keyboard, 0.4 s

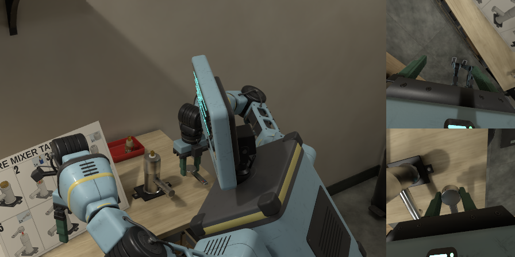R 35 1074 1501, 0 100 0, 83 0 56, 43. L -246 900 1022, 0 100 0, 33 0 94, 110. Base. Camera 1157, 2 52 85, 100 -4 0

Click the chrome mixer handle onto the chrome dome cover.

R> a50 r77 s6 x10
